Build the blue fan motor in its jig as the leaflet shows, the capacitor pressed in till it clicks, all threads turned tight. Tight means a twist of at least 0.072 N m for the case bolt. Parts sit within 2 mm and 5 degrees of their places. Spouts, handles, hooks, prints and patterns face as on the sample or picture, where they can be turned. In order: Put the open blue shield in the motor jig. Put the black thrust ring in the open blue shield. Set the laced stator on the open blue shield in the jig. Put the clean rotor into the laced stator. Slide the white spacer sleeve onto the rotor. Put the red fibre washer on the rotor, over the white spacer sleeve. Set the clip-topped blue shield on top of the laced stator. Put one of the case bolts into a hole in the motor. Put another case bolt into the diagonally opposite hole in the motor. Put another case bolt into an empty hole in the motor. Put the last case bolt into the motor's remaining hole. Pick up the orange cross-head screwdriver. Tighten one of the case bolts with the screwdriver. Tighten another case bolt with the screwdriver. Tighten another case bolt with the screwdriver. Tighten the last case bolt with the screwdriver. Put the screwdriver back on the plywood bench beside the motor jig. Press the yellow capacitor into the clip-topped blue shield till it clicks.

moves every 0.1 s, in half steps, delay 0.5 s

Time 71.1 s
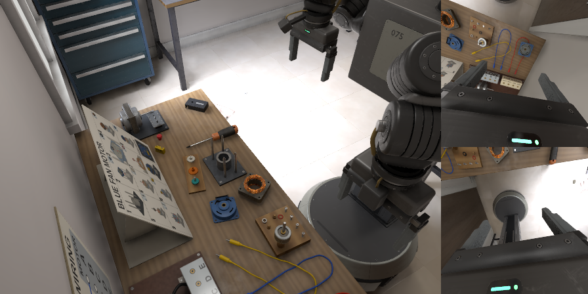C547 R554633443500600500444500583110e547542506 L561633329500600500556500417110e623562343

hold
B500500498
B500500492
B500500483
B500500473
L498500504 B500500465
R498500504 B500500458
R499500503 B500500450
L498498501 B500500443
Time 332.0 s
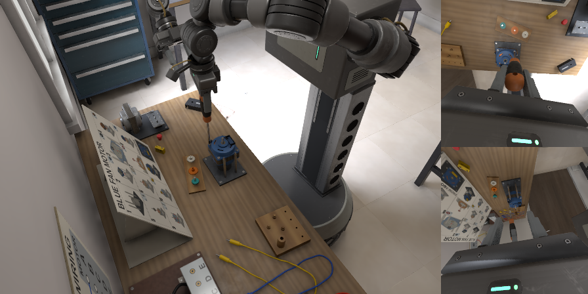C547 R465656484537573442584500554051e450600588 L483659438500600500450500587032e533573403

L500500500500390500500e501498502
L500500500500390500500e501500502
L500498500500392500500e504496502
L501500502500400500500e500500500
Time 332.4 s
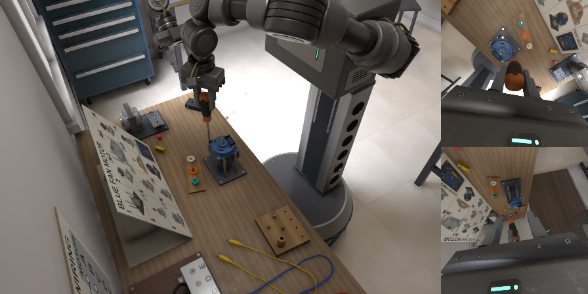C547 R465656484537573442584500554051e450600588 L483658438500600500403500526032e533573403

L500502500500418500500
L500504500500466500500
L500504500500516500500e503496501
L502504499500564500500
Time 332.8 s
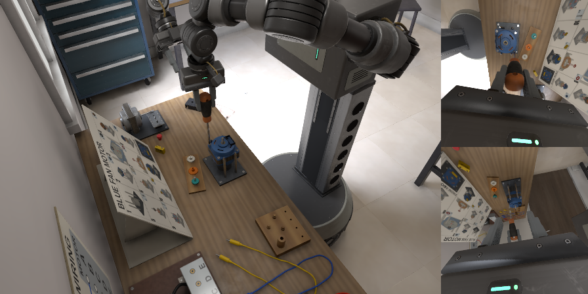C547 R465656484537573442584500554051e450600588 L483659438500600500413500451032e533573403

L500504500500596500500
L500502500500610500500
L500502500500614500500
L500502500500616500500
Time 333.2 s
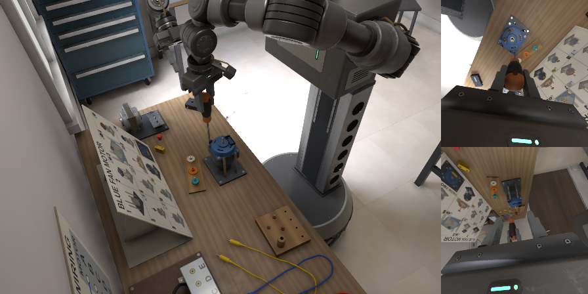C547 R465656484537573442584500554051e450600588 L483659438500600500430500428032e533574403

L500502500500614500500
L500502500500614500500
L502502499500612500500e509478518
L502502499500614500500
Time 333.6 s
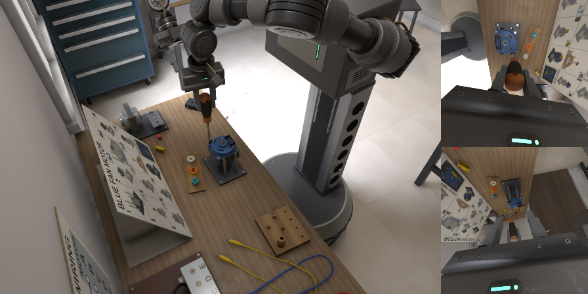C547 R465656484537573442584500554051e450600588 L483659438500600500400500493032e534571405

L500502500500614500500
L500502500500612500500
L500502500500614500500e508478524
L500502500500614500500
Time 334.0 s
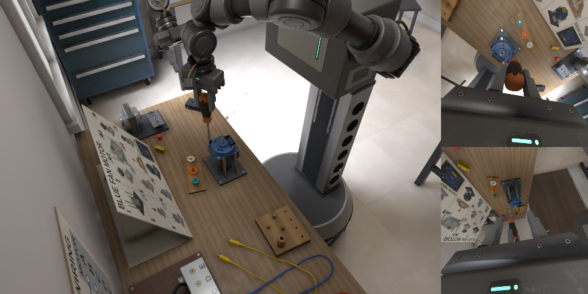C547 R465656484537573442584500554051e450600588 L483659438500600500426500568032e535567408

L500502500500612500500
L500502500500612500500
L500502500500612500500e503494508
L500502500500612500500e498504497
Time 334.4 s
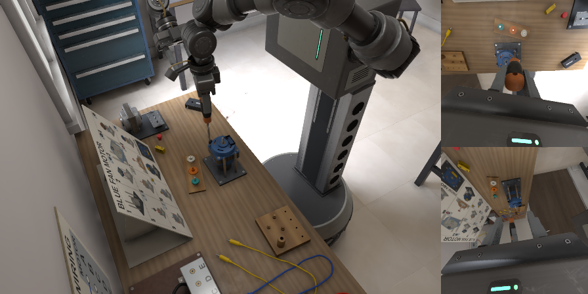C547 R465656484537573442584500554051e450600588 L483659438500600500498500600032e537562412

L499502498500612500500
L499502498500614500500e499502498
L500502500500612500500
L500502500500614500500e498502501
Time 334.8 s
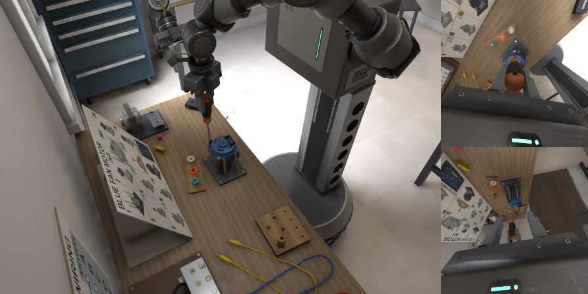C547 R465656484537573442584500554051e450600588 L483659438500600500571500570032e538560416

L498502501500614500500e498504497
L500502500500612500500
L500502500500604500500
L500502500500568500500
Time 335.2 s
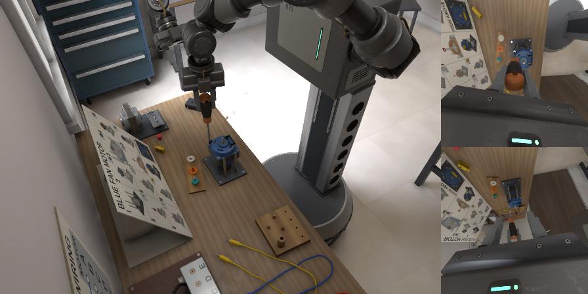C547 R465656484537573442584500554051e450600588 L483659438500600500600500498032e538559416

L498502501500528500500
hold
hold
hold
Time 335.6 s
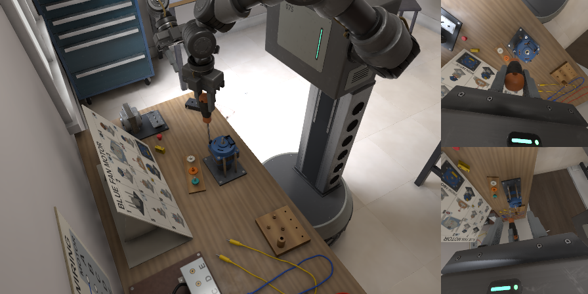C547 R465656484537573442584500554051e450600588 L483659438500600500568500427032e539559417

L500498500
L500492500500494500500
L499492498500458500500
L499494498500416500500
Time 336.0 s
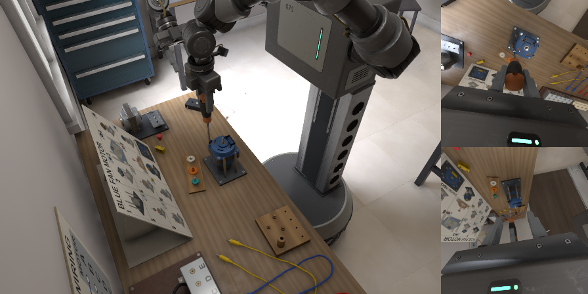C547 R465656484537573442584500554051e450600588 L483659438500600500558500419032e539558418

L500498500501394502500
L502500499501390502500
L502500499500390500500
L500500500500390500500
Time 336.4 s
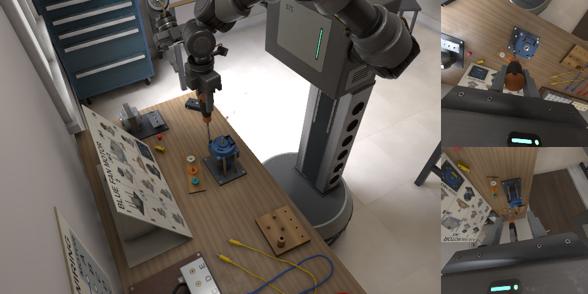C547 R465656484537573442584500554051e450600588 L483659438500600500567500426032e539558418

L500498500500392500500
L501498502500390500500e494516483
L503498501500390500500
L503500501500390500500
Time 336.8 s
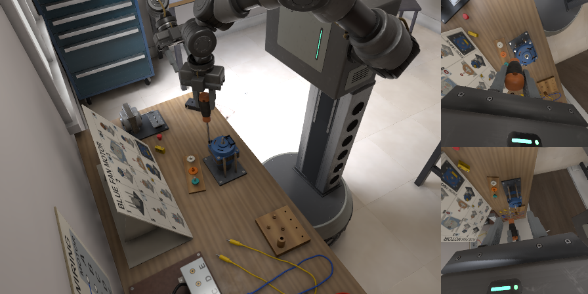C547 R465656484537573442584500554051e450600588 L483659438500600500600500493032e537562412

L500500500500390500500
L500500500500390500500e493518485
L500500500500390500500
L500500500500390500500
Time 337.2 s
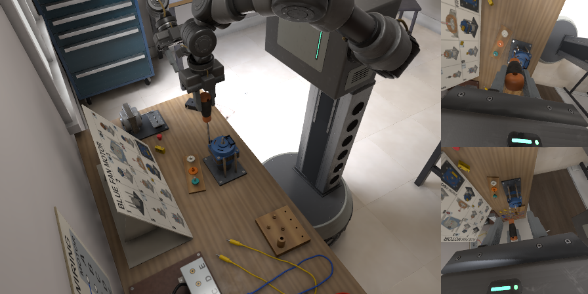C547 R465656484537573442584500554051e450600588 L483658438500600500576500565032e536566408

L500498500500390500500
L502498499500390500500e495516489
L502500499500390500500e501502497
L503500501500390500500
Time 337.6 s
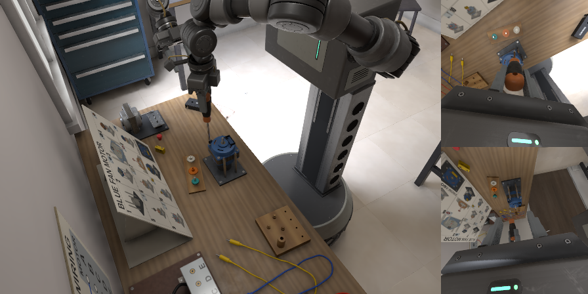C547 R465656484537573442584500554051e450600588 L483659438500600500507500600032e534570405

L501498502500392500500e501498502
L500498500500390500500e501496502
L500498500500390500500e499498503
L501500502500390500500e501498502
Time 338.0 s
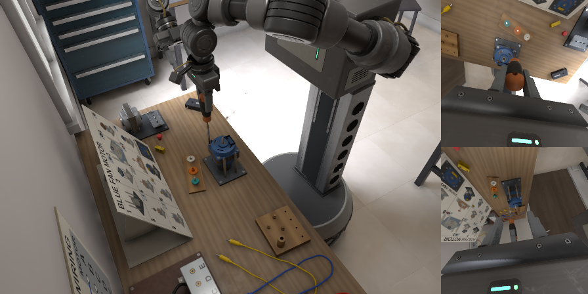C547 R465656484537573442584500554051e450600588 L483659438500600500434500575032e533573403

L500500500500390500500
L500498500500394500500e501498502
L500500500500400500500e500498500
L500502500500418500500
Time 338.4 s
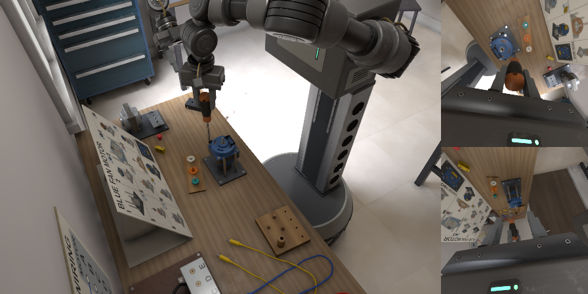C547 R465656484537573442584500554051e450599588 L483658438500600500400500508032e533573403

L501506502500464500500
L500506500500516500500
L500504500500564500500
L502504499500596500500e508482509
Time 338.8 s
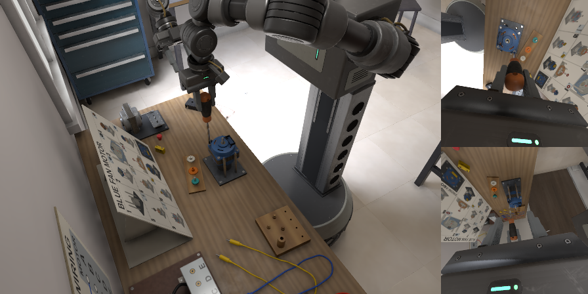C547 R465656484537573442584500554051e450600588 L483659438500600500422500437032e533573403

L502502499500610500500
L500502500500612500500
L500502500500614500500
L500502500500614500500
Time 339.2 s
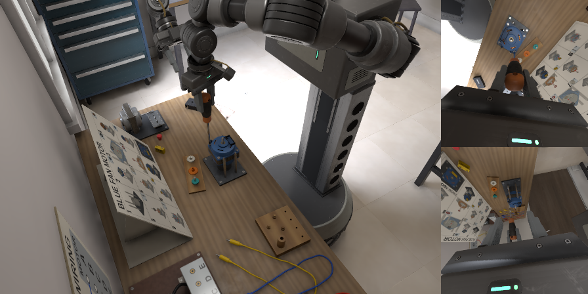C547 R465656484537573442584500554051e450599588 L483659438500600500421500439032e532574403

L500502500500614500500
L500502500500612500500
L500502500500612500500
L500502500500612500500e510478520
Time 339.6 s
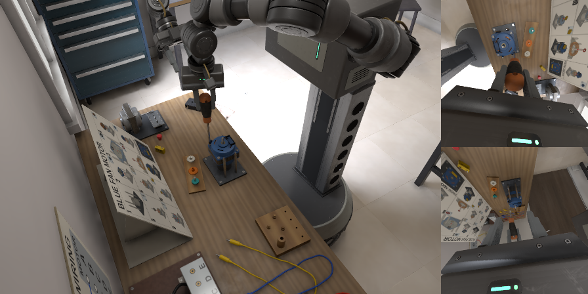C547 R465656484537573442584500554051e450599588 L483659438500600500401500513032e534570405

L500502500500612500500
L500502500500614500500
L500502500500614500500
L500502500500612500500
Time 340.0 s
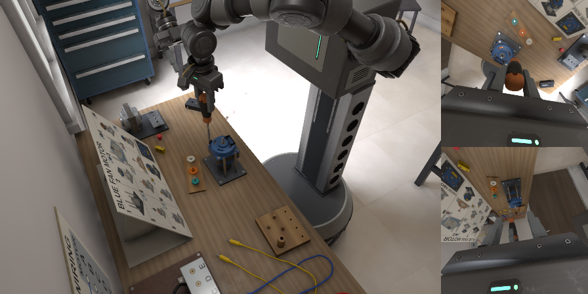C547 R465656484537573442584500554051e450599588 L483659438500600500441500581032e535566408

L500502500500612500500
L500502500500612500500e505490511
L500502500500612500500e501498502
L499502498500612500500
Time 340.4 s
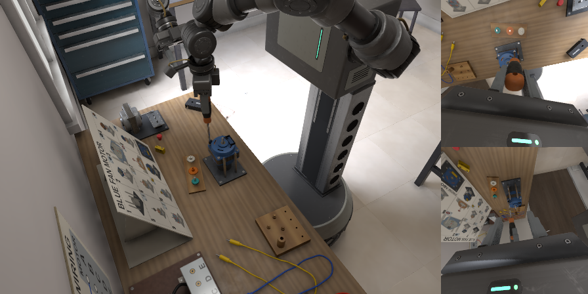C547 R465656484537573442584500554051e450600588 L483659438500600500517500598032e537562413

L499502498500612500500e501500497
L500502500500612500500
L500502500500612500500e500500500
L500502500500612500500
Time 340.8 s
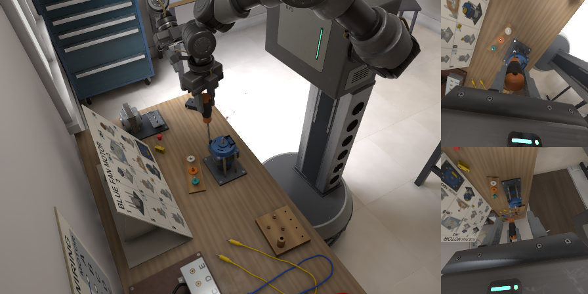C547 R465656484537573442584500554051e450600588 L483659438500600500583500556032e538560415

L500502500500612500500
L500502500500606500500
L500502500500568500500
hold
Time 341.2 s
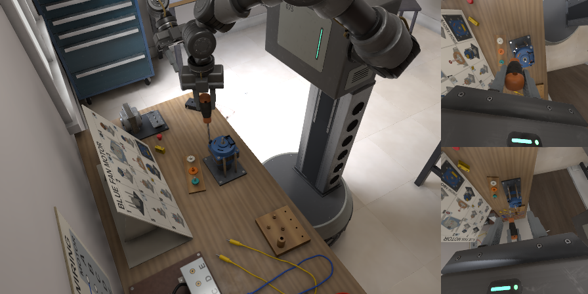C547 R465656484537573442584500554051e450600588 L483660438500600500598500479032e538559416

hold
L500502500500500500500
hold
hold
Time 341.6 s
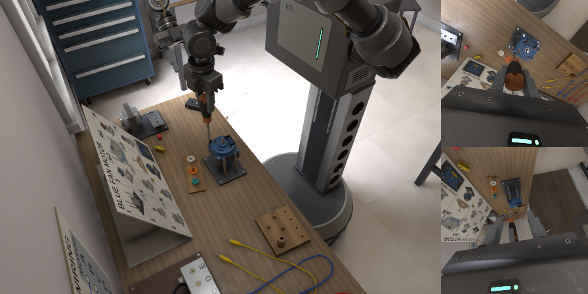C547 R465656484537573442584500554051e450600588 L483660438500600500562500422032e539557419

L500496500500500500500
L500492500500494500500
L500492500500458500500
L500496500500416500500
L499498498500394500500
L499500498501392502500
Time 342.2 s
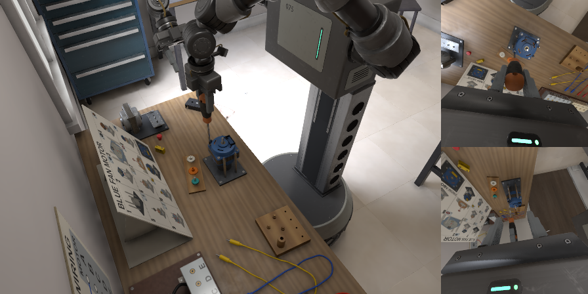C547 R465656484537573442584500554051e450600588 L483660438500600500560500420032e539557420

L500500500501392502500
L502500499500390500500e496514482
L502498499500390500500
L501498502500390500500
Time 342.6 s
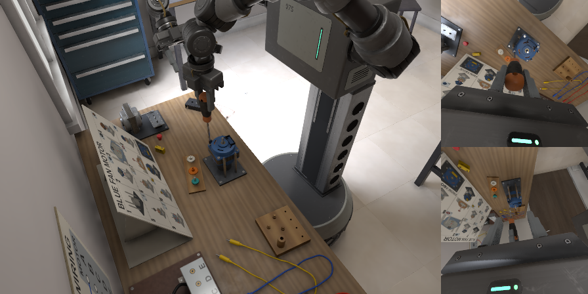C547 R465656484537573442584500554051e450600588 L483659438500600500586500449032e538559416

L501498502500392500500
L500500500500390500500
L502500499500390500500
L502500499500390500500
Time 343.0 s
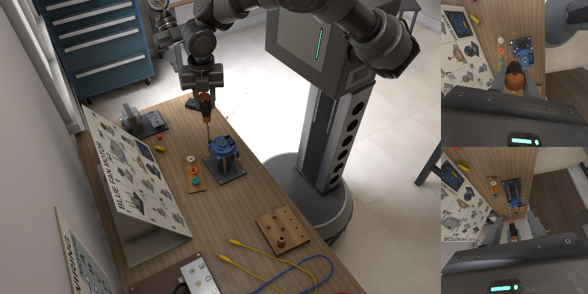C547 R465656484537573442584500554051e450600588 L483659438500600500597500525032e537562412

L500500500500390500500e493518485
L500498500500392500500
L501498502500390500500
L501500502500392500500
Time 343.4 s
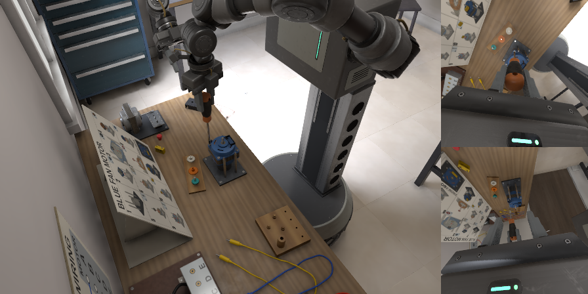C547 R465656484537573442584500554051e450600588 L483659438500600500552500586032e536567407

L500502500500400500500e494518490
L500502500500420500500
L501504502500464500500
L503504501500516500500
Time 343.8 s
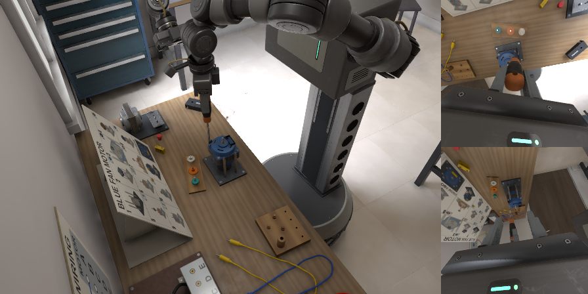C547 R465656484537573442584500554051e450600588 L483659438500600500476500597032e534571404

L500504500500566500500
L500504500500598500500
L500502500500614500500e508476514
L500502500500616500500
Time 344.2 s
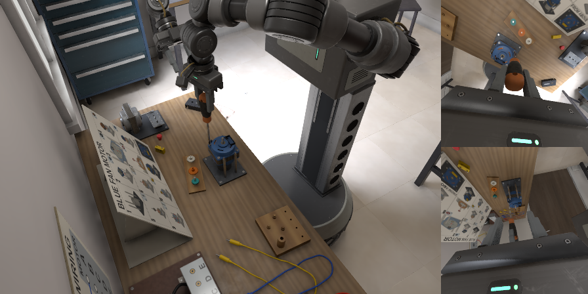C547 R465656484537573442584500554051e450600588 L483659438500600500423500564032e533574403

L500502500500616500500
L500502500500616500500
L499502498500614500500e509478518
L499502498500614500500
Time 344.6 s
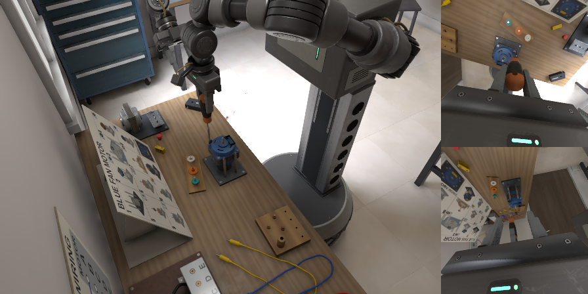C547 R465656484537573442584500554051e450600588 L483660438500600500463500593032e534571404

L500502500500616500500
L500502500498612501500
L500500500500472500500
hold
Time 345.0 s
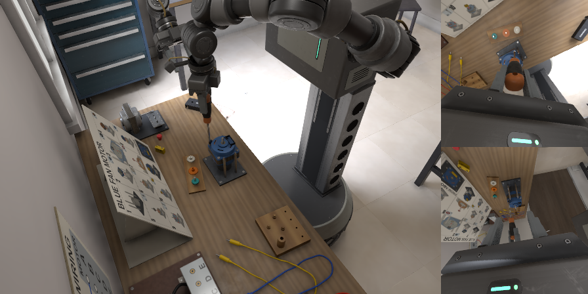C547 R465656484537573442584500554051e450600588 L483660438500600500544500590032e535567408

hold
hold
hold
L500502500500514500500
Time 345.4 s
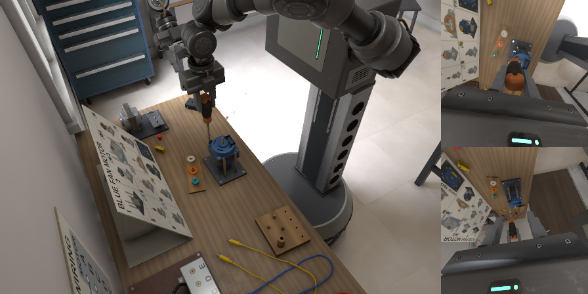C547 R465656484537573442584500554051e450600588 L483660438500600500592500539032e536564410

L500502500500528500500
L500502500503536501500
L500502500501534502500
L500502500500522500500
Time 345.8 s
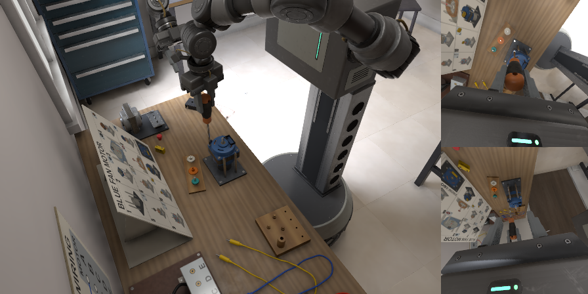C547 R465656484537573442584500554051e450600588 L483660438500600500575500567032e536565409

L500502500500510500500
hold
hold
hold
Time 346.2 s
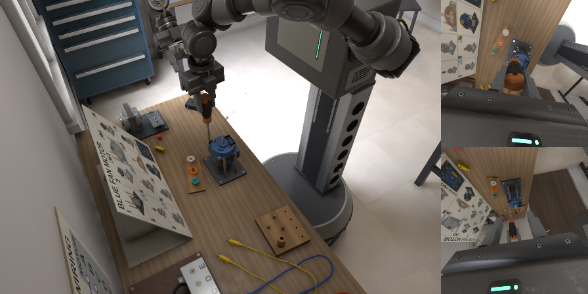C547 R465656484537573442584500554051e450600588 L483660438500600500586500551032e536564410

L500502500500492500500
L500500500500484500500
L500494500500486500500
L502490499500486500500
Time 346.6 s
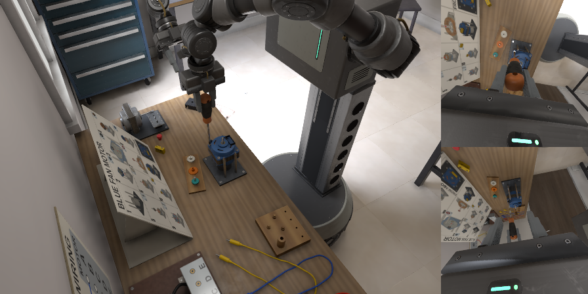C547 R465656484537573442584500554051e450600588 L483660438500600500589500546032e536564410

L502490499500454500500e502498496
L502494499500414500500e498508489
L500496500500392500500
L500496500500388500500
L500496500500388500500
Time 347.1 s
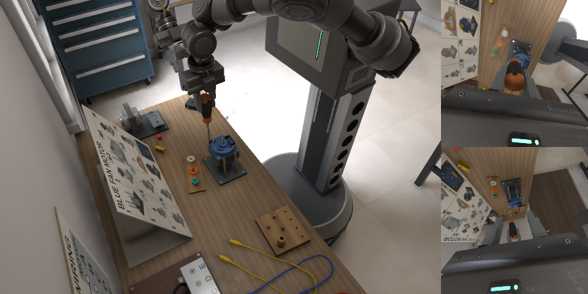C547 R465656484537573442584500554051e450600588 L483659438500600500585500553032e536564410

L500496500500388500500
L501496502500388500500e494516487
L500496500500388500500
L500496500500390500500
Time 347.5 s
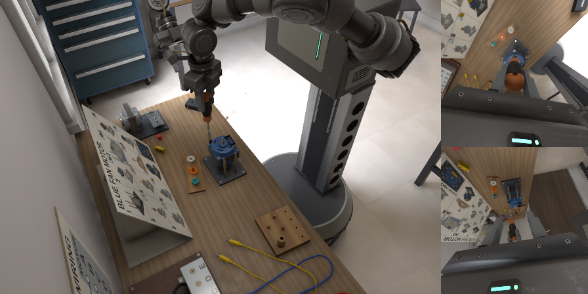C547 R465656484537573442584500554051e450600588 L483658438500600500540500592032e536567407

L500498500500388500500e499508494
L502496499500388500500e502498499
L503496501500394500500e502494503
L501492502500424500500e506488506
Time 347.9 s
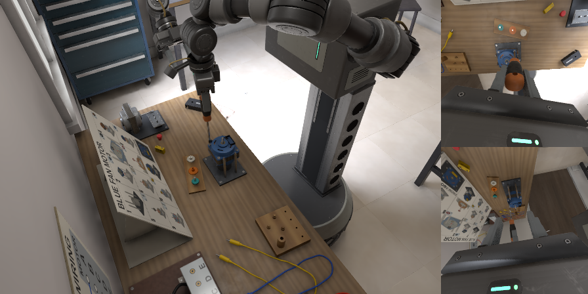C547 R465656484537573442584500554051e450599588 L483657438500600500462500593032e534571404

L501488502502456499500e506488506
L500486504506470501500e510496489
L501490506510468505500e512506471
L503500512518468510500
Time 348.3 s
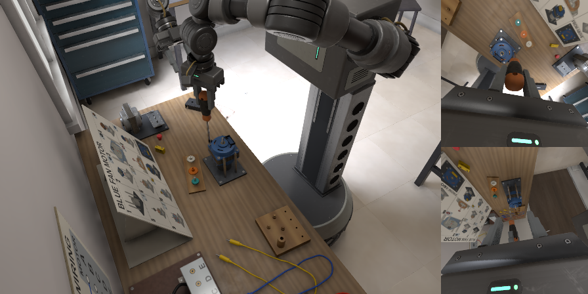C547 R465656484537573442584500554051e450599588 L483657438500600500407500538032e534572403

L505506516525472513500
L504512518527474514500e520550426
L504512518529474512500
L504512521531474511500
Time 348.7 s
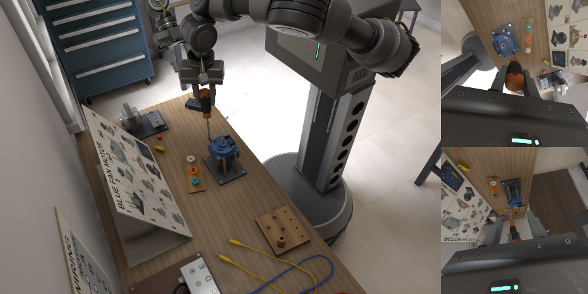C547 R465656484537573442584500554051e450600588 L483655439499600502400499504032e535571401

L504510521532476510500
L506510520531476509500
L506510520531476509500
L506510520533478508500
